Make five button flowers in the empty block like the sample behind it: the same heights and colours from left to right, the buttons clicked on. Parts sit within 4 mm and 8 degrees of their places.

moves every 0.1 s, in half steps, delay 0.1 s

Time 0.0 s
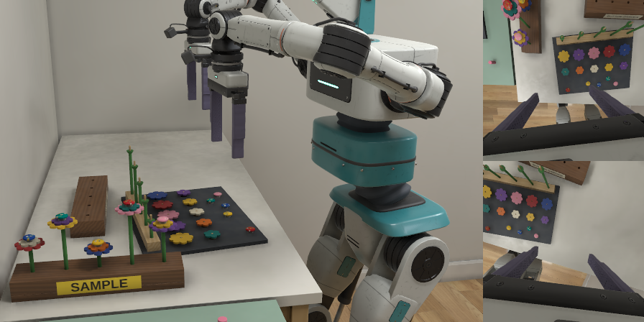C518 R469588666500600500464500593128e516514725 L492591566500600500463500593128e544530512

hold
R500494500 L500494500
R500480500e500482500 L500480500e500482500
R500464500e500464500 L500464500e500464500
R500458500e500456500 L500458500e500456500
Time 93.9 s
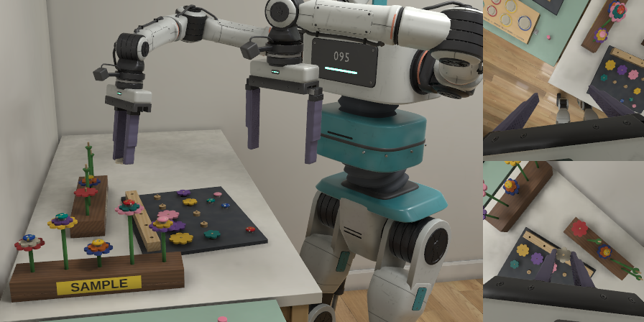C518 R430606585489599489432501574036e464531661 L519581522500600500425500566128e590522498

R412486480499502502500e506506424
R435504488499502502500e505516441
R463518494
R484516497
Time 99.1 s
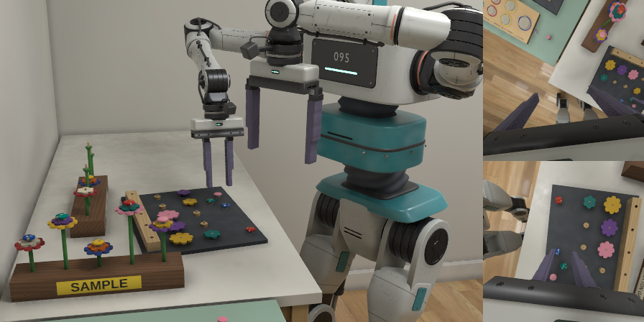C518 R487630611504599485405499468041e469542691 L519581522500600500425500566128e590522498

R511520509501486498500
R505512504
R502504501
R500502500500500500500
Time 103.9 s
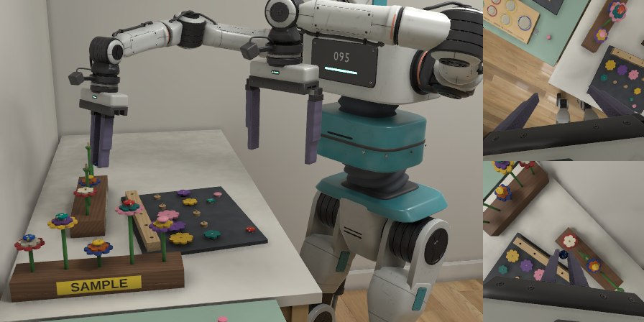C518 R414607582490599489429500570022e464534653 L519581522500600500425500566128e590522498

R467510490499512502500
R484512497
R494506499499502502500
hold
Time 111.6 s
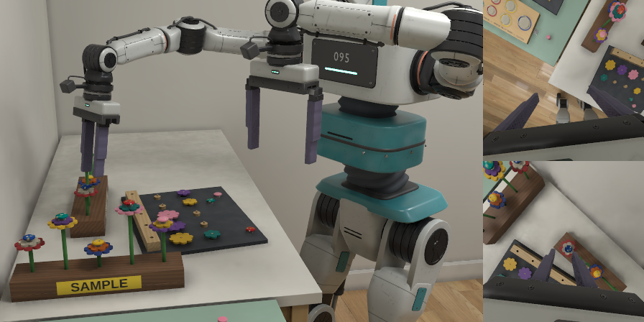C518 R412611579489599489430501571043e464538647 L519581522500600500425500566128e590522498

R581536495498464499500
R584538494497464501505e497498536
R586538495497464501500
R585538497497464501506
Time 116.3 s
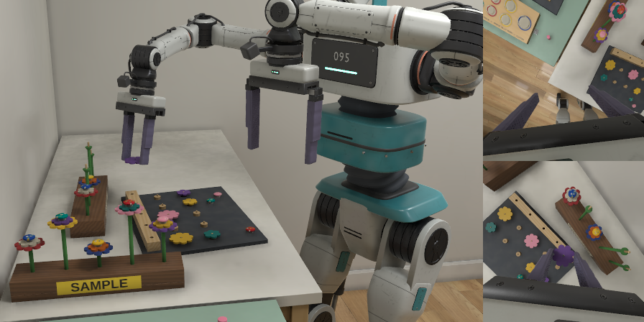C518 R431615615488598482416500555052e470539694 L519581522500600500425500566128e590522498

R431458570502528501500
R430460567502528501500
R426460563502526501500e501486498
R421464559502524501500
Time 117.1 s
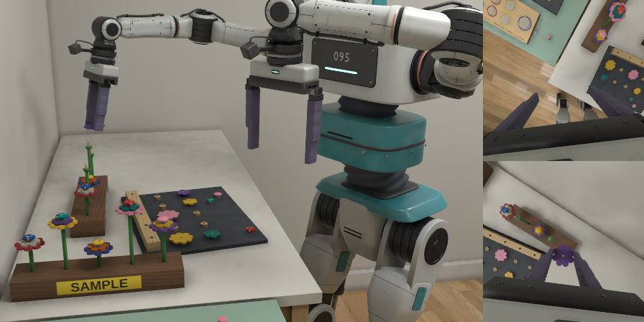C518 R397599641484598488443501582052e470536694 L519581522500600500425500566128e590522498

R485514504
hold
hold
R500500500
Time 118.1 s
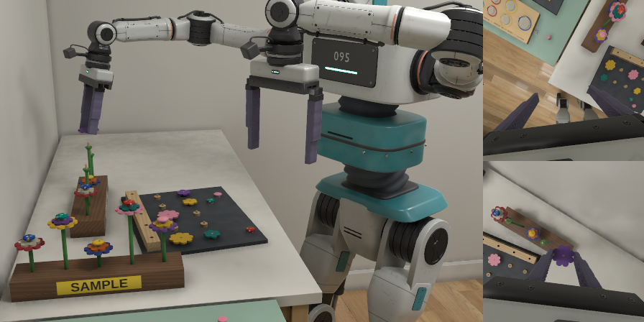C518 R395604642483598489444500583052e469537691 L519581522500600500425500566128e590522498

R502554501
R502548501e498506499
R502536501e498504499
R500524500
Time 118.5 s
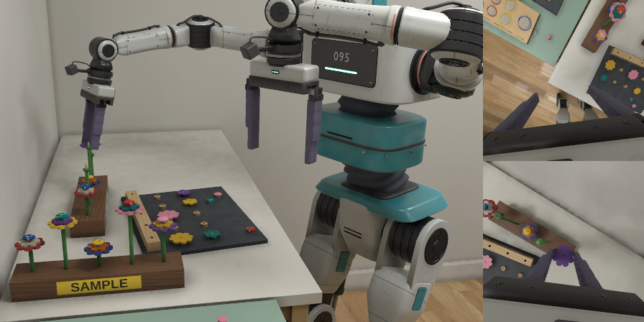C518 R395613643483598489444500583052e469540692 L519581522500600500425500566128e590522498

R499522502
R500518500
R500516500
R500510500
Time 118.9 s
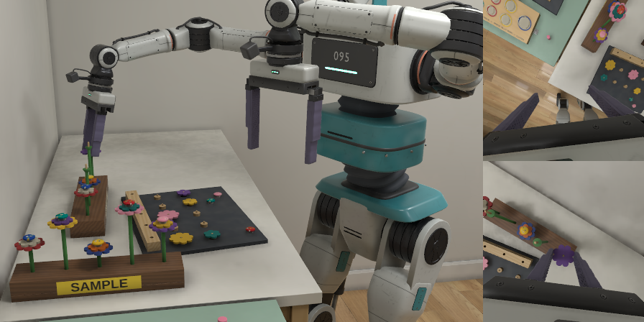C518 R395619643483598488444500583052e469541691 L519581522500600500425500566128e590522498

hold
hold
R500500500
R500500500500502500511
hold
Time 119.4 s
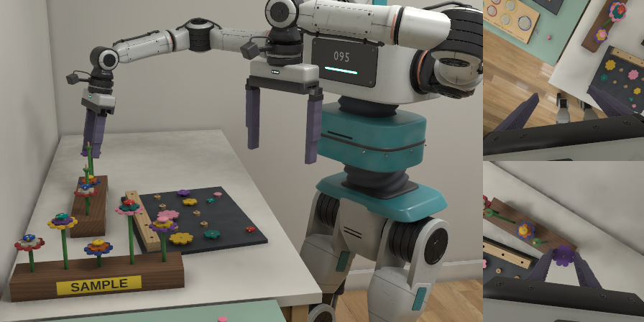C518 R395619643482598488445500583052e469542691 L519581522500600500425500566128e590522498

hold
hold
hold
hold
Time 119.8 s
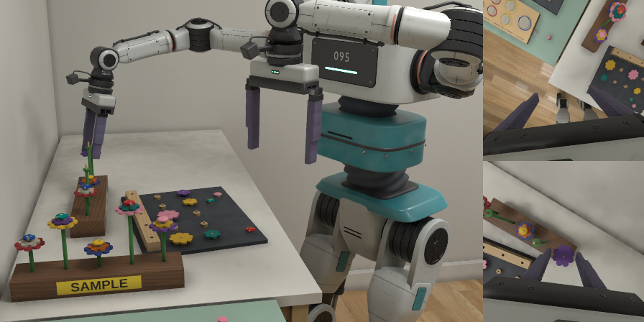C518 R395619643482598489445500584063e469542691 L519581522500600500425500566128e590522498

R500498500
R500484500
R504470500
R531468499500498500500
R563476498501496498500
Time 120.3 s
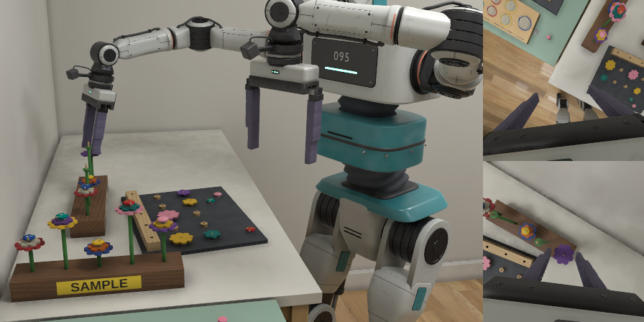C518 R396615642482598489445500584063e469541692 L519581522500600500425500566128e590522498

R588492496501494498500
R601508491501494498497
R604518483501494498500
R602520478502492496496
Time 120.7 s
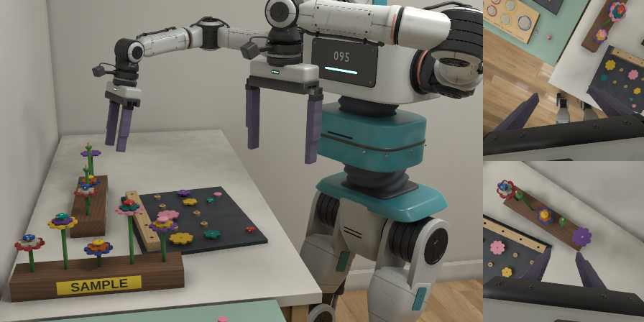C518 R415614641483598489442499581063e475542704 L519581523500600500425500566128e590522498

R600522473502490496500
R600524468502490496500
R598528463500488496500e505498502
R594528457500488496496
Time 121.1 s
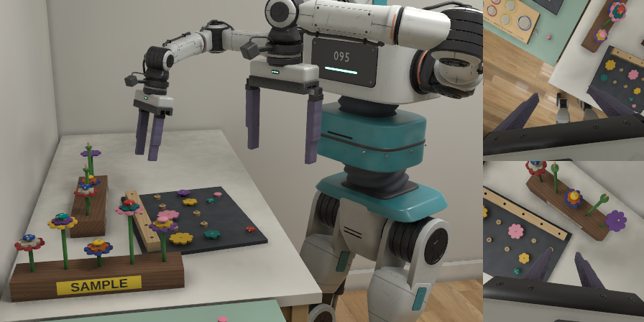C518 R437619635485598489436499577059e480545710 L519581522500600500425500566128e590522498

R590530451502488496500
R587534449502486496500
R578532448502486496500
R571532451502486496500
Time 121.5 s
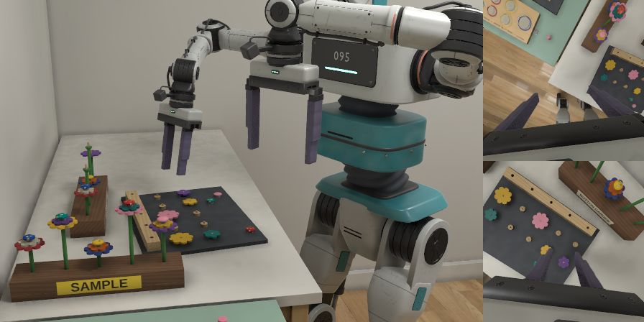C518 R457626624488599489429499570055e477543706 L519581522500600500425500566128e590522498

R550530463501490498500
R527526479499494497497
R510516492
R503506499500500500500
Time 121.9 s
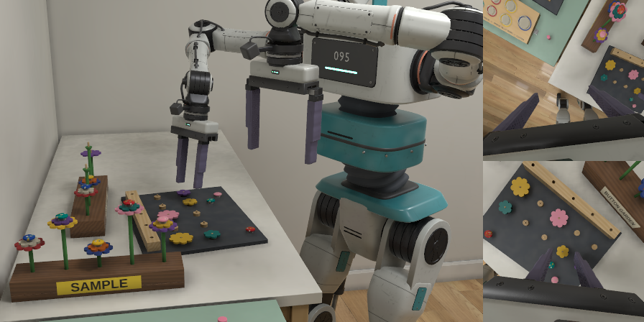C518 R466632617490599488424500566053e471543697 L519581522500600500425500566128e590522498

hold
hold
R500500500
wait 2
R500514500
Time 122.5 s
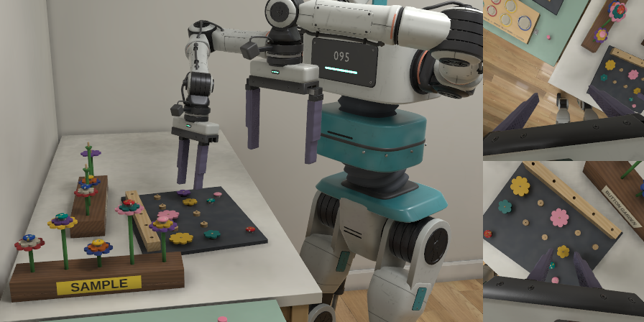C518 R466633617490599489425500566052e471544697 L519581522500600500425500566128e590522498

R500530500e495502491
R499540502e494504489
R499542502e494506493
R502538501
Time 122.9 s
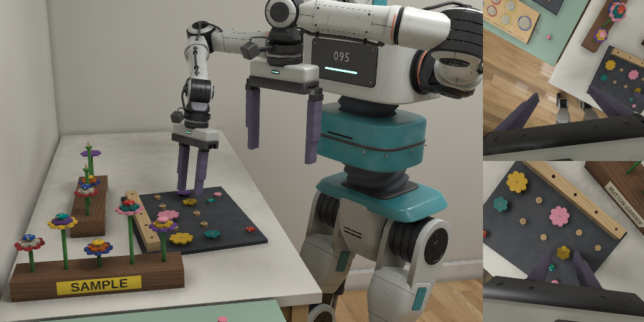C518 R466638617490599489425500566052e470544695 L519581522500600500425500566128e590522498

R502526501
R500514500
hold
hold
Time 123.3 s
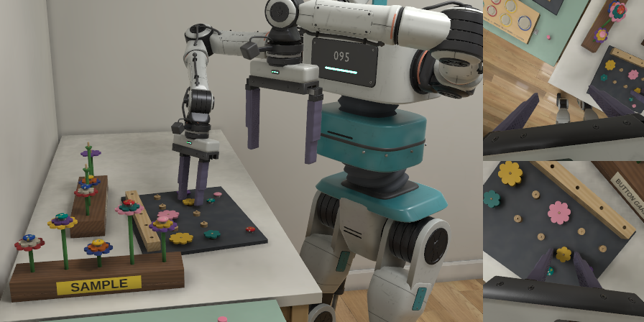C518 R466644617490599489425500566052e469546693 L519581522500600500425500566128e590522498

R500498500500500500474
hold
hold
hold
hold
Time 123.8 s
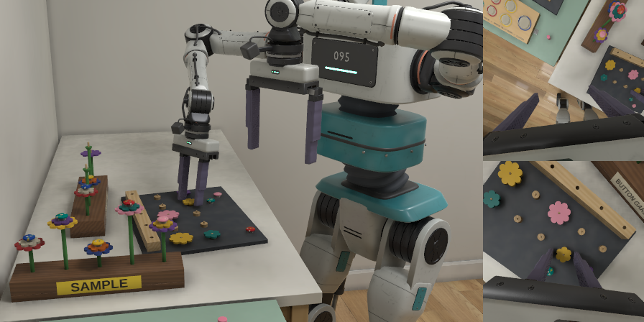C518 R466644617490599489425500566051e469546693 L519581522500600500425500566128e590522498

hold
hold
hold
R500484500
R495468502
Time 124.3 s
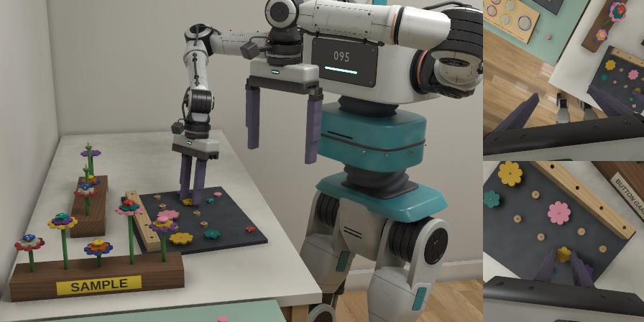C518 R466644617490599489425500566036e469546693 L519581522500600500425500566128e590522498

R478452510
R460442521500502500500
R440438530500506500500
R427442535500506500500
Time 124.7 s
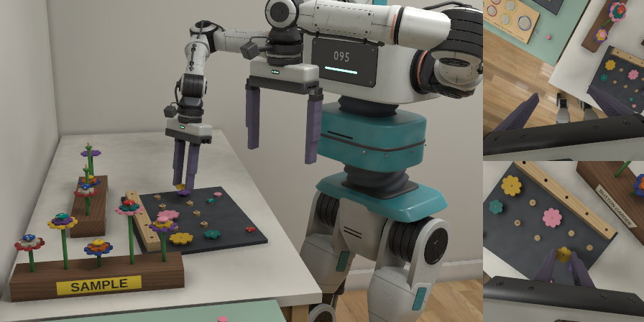C518 R460632620489599488425500567036e472544699 L519581522500600500425500566128e590522498

R422444537500506500500
R422444537
R424444538502506501500
R422444537502506501500
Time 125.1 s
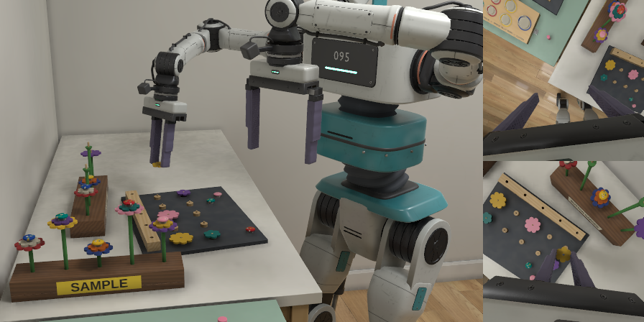C518 R443620629489599488428500569036e477543706 L519581522500600500425500566128e590522498

R420446536502506501500
R419448534e494482489
R418450531500504500500e490478482
R414450529499506502500
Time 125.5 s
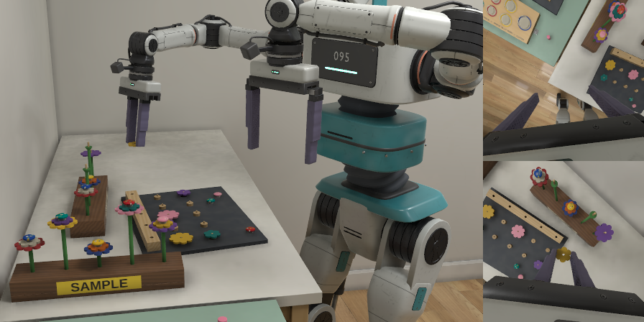C518 R426608636489599489431501572036e477541705 L519581522500600500425500566128e590522498

R413454529501506503500
R411458523
R410466514502504501500
R417478509
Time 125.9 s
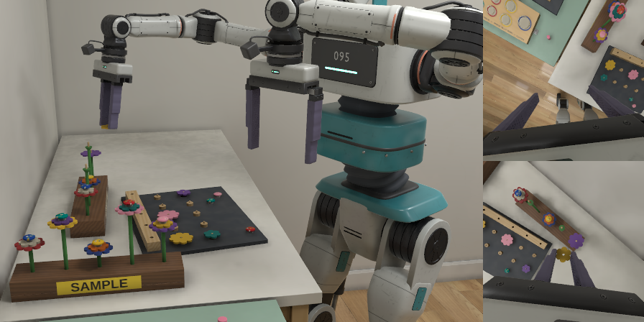C518 R406598642489599489433501574036e473537698 L519581523500600500425500566128e590522498

R440498506501502503500
R466514502
R486514502
R496506500
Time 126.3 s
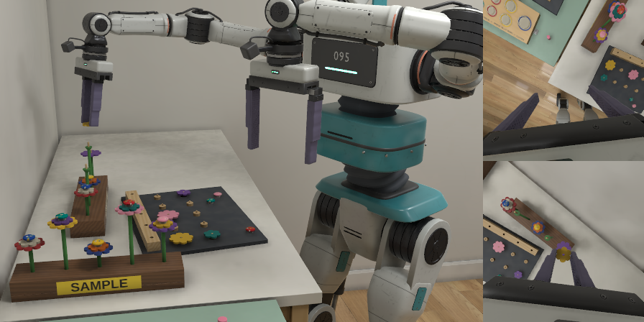C518 R395598643489599490434500575036e468535688 L519581522500600500425500566128e590522498

hold
hold
hold
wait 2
R500518500
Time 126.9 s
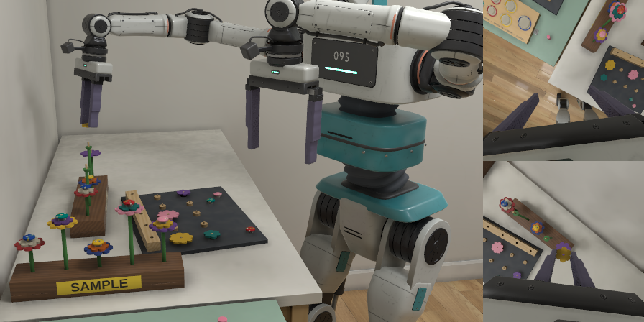C518 R395598643488599490434500575036e468535688 L519581522500600500425500566128e590522498

R500538500
R499560502e502512505
R499570502
R500556500
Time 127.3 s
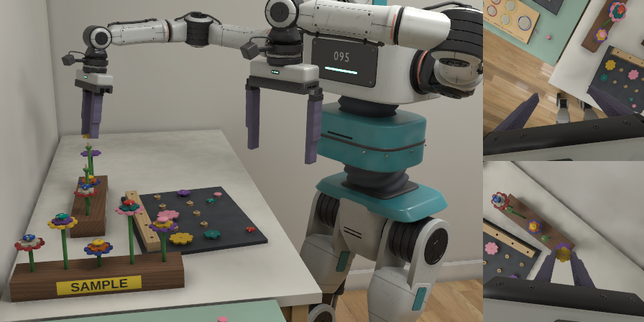C518 R395608643488599490434500575036e468537688 L519581522500600500425500566128e590522498

R502540501
R500526500
R500520500
R501512498
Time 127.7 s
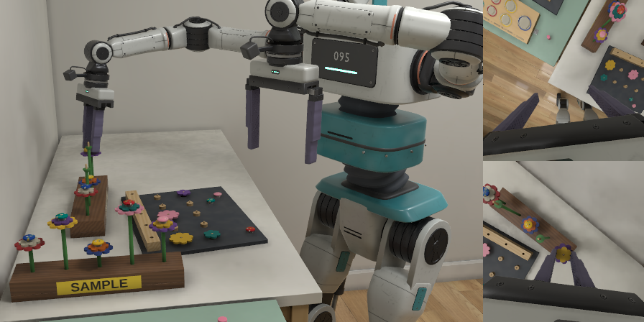C518 R395616643488599490434500575036e467541688 L519581522500600500425500566128e590522498

hold
hold
hold
R499500502500500500511
hold
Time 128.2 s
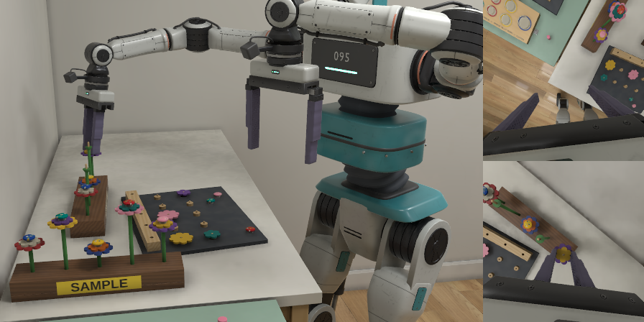C518 R395617643488599490434500575036e467541688 L519581522500600500425500566128e590522498

hold
hold
R501498498
R501484498
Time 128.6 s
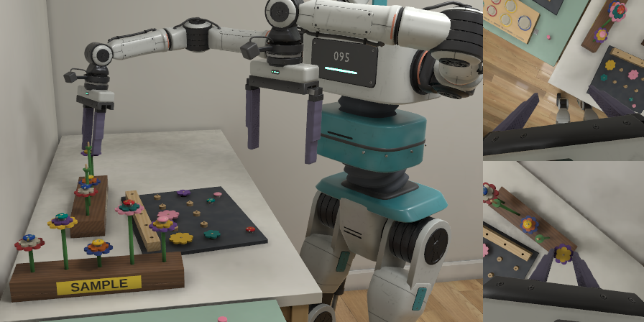C518 R395617643488599490434500575047e467541688 L519581522500600500425500566128e590522498

R504470500
R532468501500502500500
R565476503501504498500
R590494505501504498500
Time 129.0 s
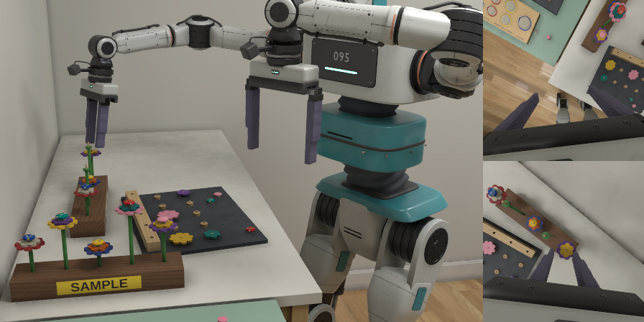C518 R400612643488599490435500576047e469540691 L519581522500600500425500566128e590522498

R601508504502504496500
R605516501502506496500
R606518498502506495497
R607522496502506495500
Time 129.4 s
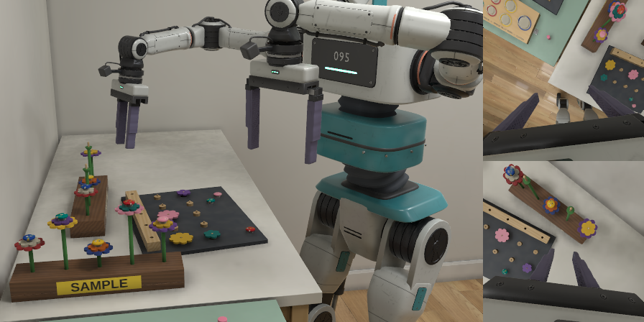C518 R419613644489599492437499578047e477542706 L519581522500600500425500566128e590522498

R606524493502508495500
R605526490503510493500
R605528486501510492500
R604530483503510493500
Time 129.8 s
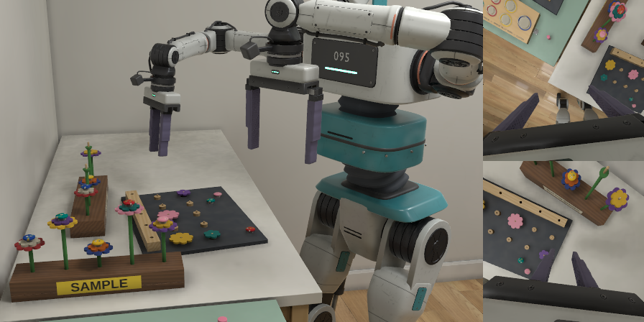C518 R445618642491599495443500582044e482546713 L519581522500600500425500566128e590522498

R602532483503510493500
R601534480503510493500
R599534479503512493497e484492482 Le500500500
R594534477504512491500
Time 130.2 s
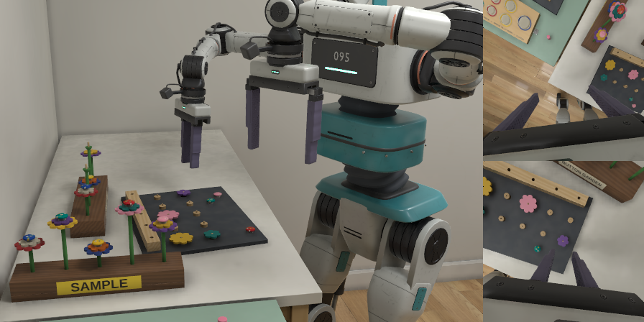C518 R468626638495600498450500587044e483547713 L519581522500600500425500566128e590522498

R582532478503512493500
R561532486502508495500
R535528491500504496500
R515516496499502497500
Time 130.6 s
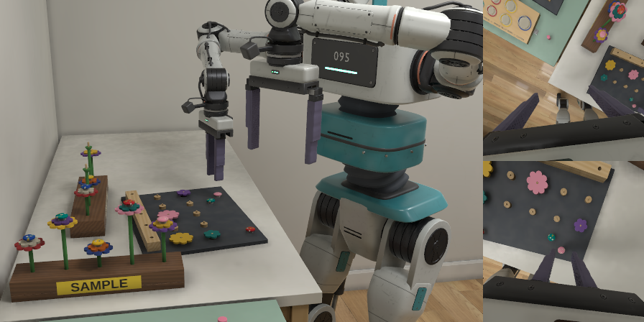C518 R483633634499600501456499590041e477545706 L519581522500600500425500566128e590522498

R503506497
hold
hold
hold
R500514500
